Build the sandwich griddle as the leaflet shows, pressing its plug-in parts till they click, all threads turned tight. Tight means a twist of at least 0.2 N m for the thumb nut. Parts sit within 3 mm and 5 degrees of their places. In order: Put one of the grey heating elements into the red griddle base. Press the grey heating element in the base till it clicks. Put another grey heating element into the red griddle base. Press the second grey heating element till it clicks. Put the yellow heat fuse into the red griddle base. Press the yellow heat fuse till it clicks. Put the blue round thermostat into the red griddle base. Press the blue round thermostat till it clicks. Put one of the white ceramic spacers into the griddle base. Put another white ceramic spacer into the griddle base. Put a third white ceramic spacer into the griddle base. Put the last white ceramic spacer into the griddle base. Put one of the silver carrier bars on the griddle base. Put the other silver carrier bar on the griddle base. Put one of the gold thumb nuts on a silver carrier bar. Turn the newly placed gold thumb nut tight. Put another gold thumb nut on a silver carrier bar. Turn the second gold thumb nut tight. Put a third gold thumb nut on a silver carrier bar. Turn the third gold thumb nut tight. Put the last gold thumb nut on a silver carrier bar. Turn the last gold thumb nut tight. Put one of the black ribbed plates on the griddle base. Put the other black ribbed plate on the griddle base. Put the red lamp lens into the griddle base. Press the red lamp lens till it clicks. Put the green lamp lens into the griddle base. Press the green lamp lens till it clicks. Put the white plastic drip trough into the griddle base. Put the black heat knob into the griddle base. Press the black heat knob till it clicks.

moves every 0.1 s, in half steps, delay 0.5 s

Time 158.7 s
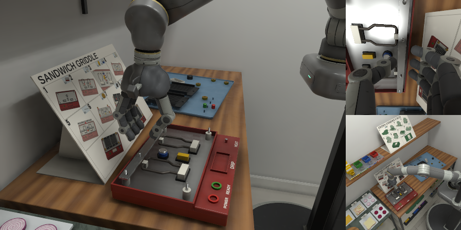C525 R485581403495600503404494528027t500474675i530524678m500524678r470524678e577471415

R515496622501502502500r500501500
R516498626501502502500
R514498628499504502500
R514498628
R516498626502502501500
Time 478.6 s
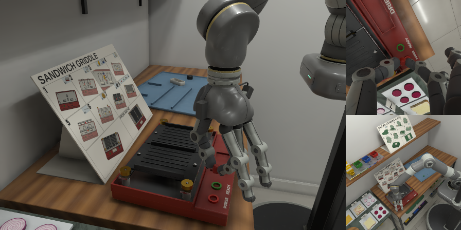C525 R527584364504600497568495427009t500481675i530595676m500514678r470598676e578461427

R500498500
hold
R500504500
R498508501
R498508501
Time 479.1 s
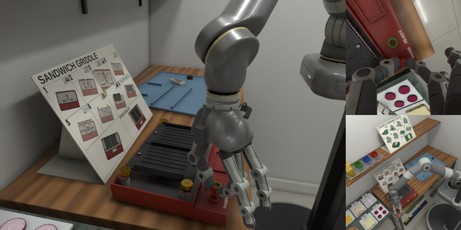C525 R526590361503600496569495428009t500481675i530595676m500514678r470598676e576464425

R498506499
R500504500
R500502500
hold
hold
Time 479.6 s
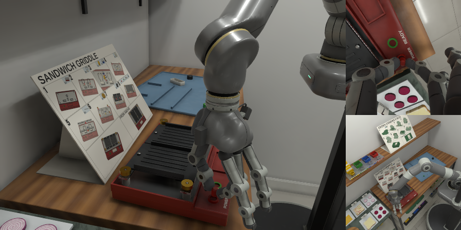C525 R526591361503600496569495428009t500481675i530595676m500514678r470598676e576465425

R500502500
R500506500
R499508502499498502500
R499506502
hold
R500502500
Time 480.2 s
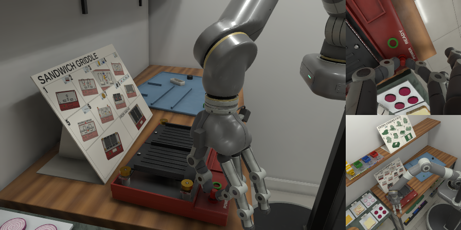C525 R526592360503600496569495428009t500481675i530595676m500514678r470598676e575465424

hold
hold
Rt500507498m500490497
Rt500502499m500497499
Rt500499500m500501500
